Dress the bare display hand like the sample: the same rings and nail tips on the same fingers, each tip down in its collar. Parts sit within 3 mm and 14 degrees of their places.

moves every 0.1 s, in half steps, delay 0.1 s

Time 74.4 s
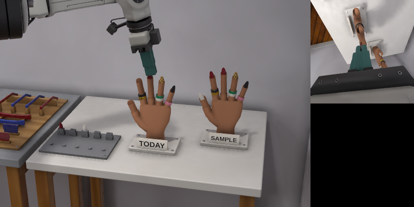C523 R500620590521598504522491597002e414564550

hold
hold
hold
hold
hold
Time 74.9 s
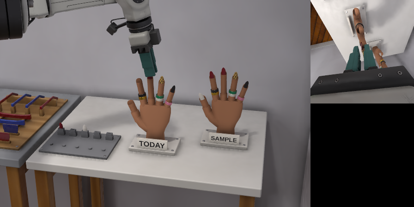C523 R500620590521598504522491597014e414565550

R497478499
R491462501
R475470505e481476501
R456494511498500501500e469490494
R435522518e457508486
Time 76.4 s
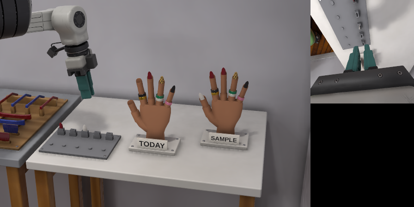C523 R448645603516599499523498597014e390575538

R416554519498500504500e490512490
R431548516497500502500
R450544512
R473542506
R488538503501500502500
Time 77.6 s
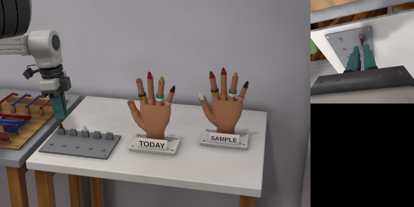C523 R431661607514599497523500597014e391581536

R502528499
R502530499
R500522500
R500514500
hold
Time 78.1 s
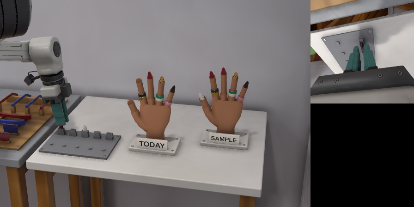C523 R431667607514599496523500597014e394584536

hold
R500498500500500500486
hold
hold
hold
hold
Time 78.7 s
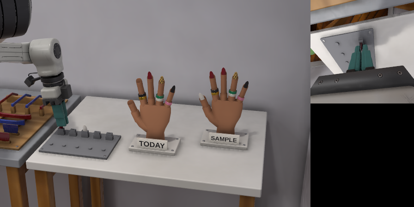C523 R431667607514599496523500597003e394584536

hold
hold
hold
R500478500
R503454498
R518434495e477468501
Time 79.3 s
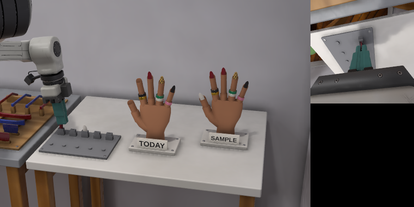C523 R432661606514599497523500597002e392582536

R538428488501500497500e479466505
R561428483500500493500
R576432477500500490500
R583434477500500490500
R583434477500500490500
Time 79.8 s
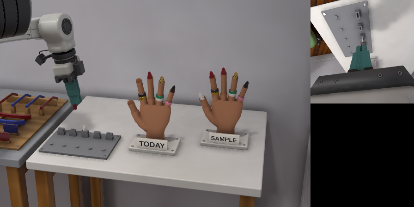C523 R450642602520598498523497597002e389576537

R585434476499500488500e510480515
R585434476499500488500
R583434477500500490500
R583434477500500490500
R582434475500500490500
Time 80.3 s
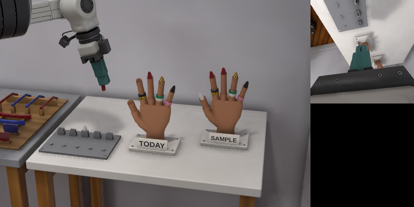C523 R470627596528596498522495597002e393571541

R582434475502500489500e525478519
R575444478500500490500e524478517
R564458483500500493500
R544490489
R526512492
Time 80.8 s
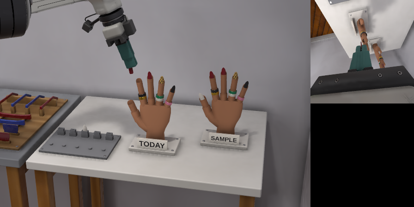C523 R488615591535594499522493597002e400567545

R511516495
hold
R500500500
hold
R501500502
R502508506502500499500
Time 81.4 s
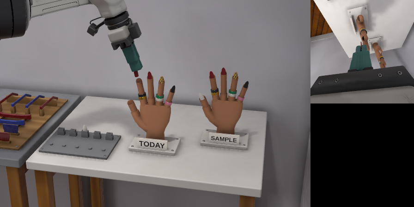C523 R490617591535594499522493597002e401568545

R503514512
R504518509
R505516504
R504514499
R504514499
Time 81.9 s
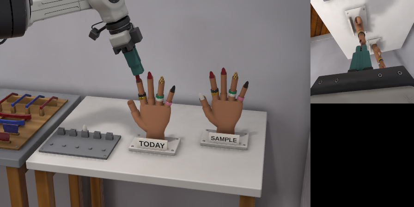C523 R491621592536593500522492597002e403571545

R502514499
R502512499
hold
hold
R502500499500500500512
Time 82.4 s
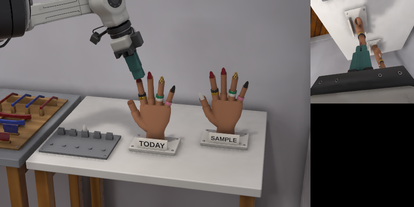C523 R491623592535594500521492597002e403572545

hold
hold
hold
hold
hold
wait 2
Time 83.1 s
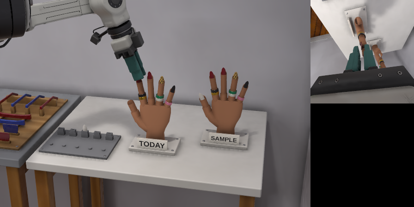C523 R492623592536593500522492597014e403572545

hold
R493480500
R485464503
R473474506e484480501
R461502510499500503500
R446534513498500508500
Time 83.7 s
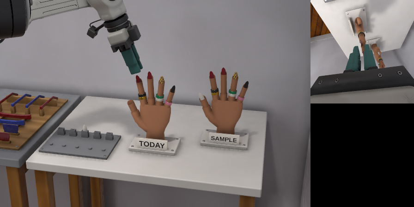C523 R486620594535594500522492597014e400569545

R435560515498500511500
R429572517499500513500
R425574518499500513500
R425574518499500516500e488514489
R428576518499500516500e493510493
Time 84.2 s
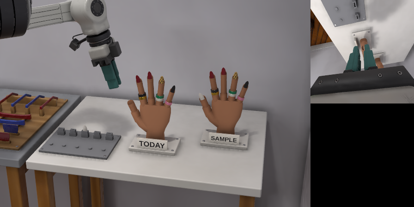C523 R469636598525597498522496597014e395574541

R429574517499500513500
R431570516499500513500
R443562512500500510500
R462554509499500506500
R477546506
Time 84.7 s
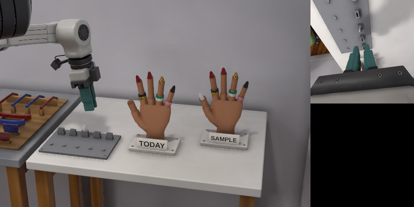C523 R451656602514599496523500597014e396580539

R491536504
R496522501
hold
hold
hold
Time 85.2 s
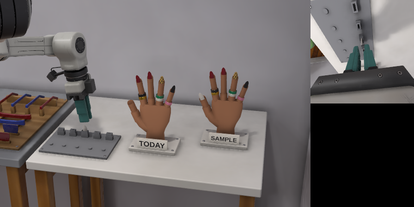C523 R450661602514599496523500597014e397582538

R502512499
R502526499
R502530499
R500524500e508504502
R500512500
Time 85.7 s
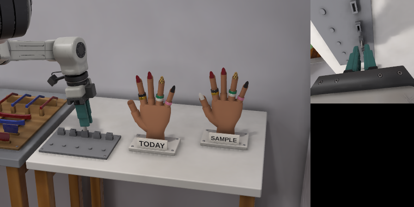C523 R450666602514599496523500597014e399584538

hold
hold
R500500500500500500486
hold
hold
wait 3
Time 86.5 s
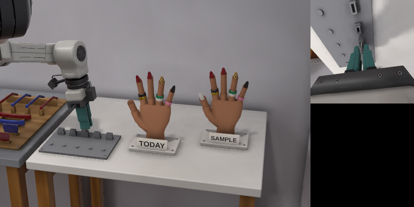C523 R450667602514599496523500597003e399584538

hold
hold
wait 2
R500476500
R503452498
R517430493501500494500
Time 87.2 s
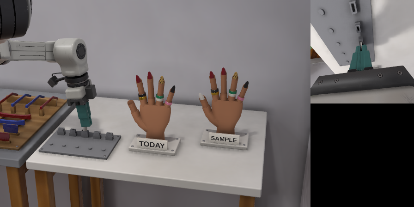C523 R450662602514599497522500597003e397582538

R535422488500500486500
R554420483497500475500
R569424477497500468500e483500490
R575426475497498463500e488508489
R578428476497498463500e494516487
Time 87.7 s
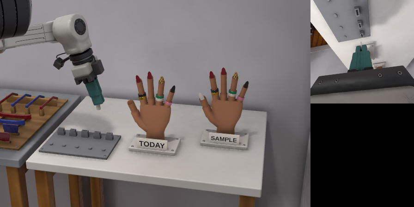C523 R465642597536593496521496598003e392581536

R575440475496500466500e500522490
R569454477498500472500
R552484484499498484500
R534510489
R515516494
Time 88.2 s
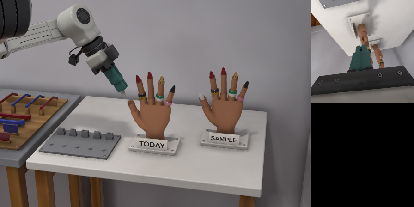C523 R481634593554584495519494598003e394586534

R506506498
R500500500
R500500500
hold
R503506505
R508514512
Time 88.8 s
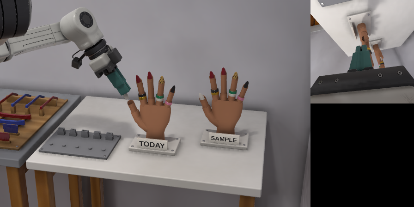C523 R481635593554584495519493598003e395586535

R510518508
R509516503
R507514500
R506512498
R503512498
